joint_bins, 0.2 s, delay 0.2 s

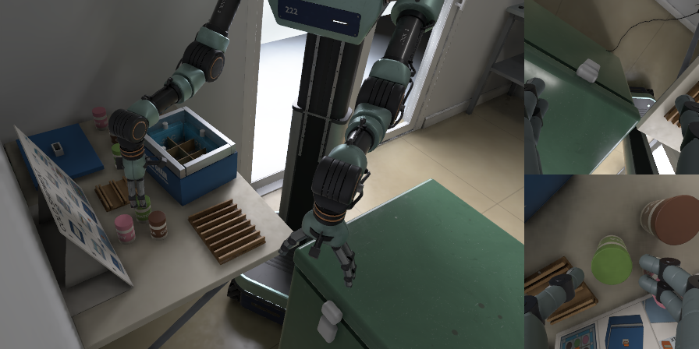R joints 28 7 59 7 -88 -37, 563 -301 947, 0 1 -100, 83 55 0, 56, tips 0 -37 146, 12 36 147, -12 36 147. L joints 50 0 47 0 -98 90, 657 238 1086, 0 0 -100, 0 -100 0, 126, tips 0 75 145, 12 -74 147, -12 -74 147. Torso joints 942. Base. Camera 1222 328 1806, -70 -28 -66, -43 90 7

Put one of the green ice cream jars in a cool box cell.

128 127 123 126 135 128 95 128 132 128 128 124 128 128 124 128 128 128 128 128 128 128 255 128 128 128 128 128 128 128 128 128 128 128 128 128
